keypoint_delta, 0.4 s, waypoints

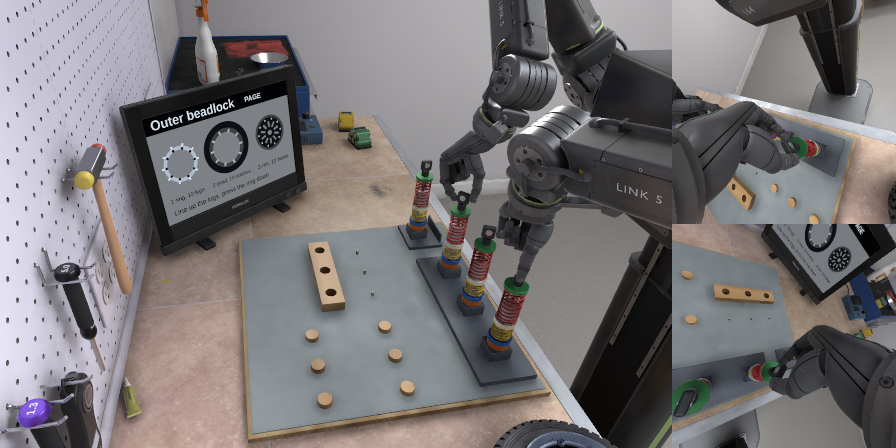R 223 411 690, 22 96 -16, -76 27 59, 11, tips 12 23 104, 13 56 105, 6 38 53, -8 36 47, -19 35 43. L 262 411 503, -11 96 -24, -38 -27 -89, 11, tips 13 -23 105, 13 -56 106, 5 -38 53, -8 -35 47, -18 -35 43. Base. Camera 601, 2 57 82, 100 -3 0

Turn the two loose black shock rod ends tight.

R493500477525498564504501524t500498500i500503500m500500501r500500500l500499501 L476500501568499491523502504t500504500i500496500m500500500r500500500l501501501 B500500500
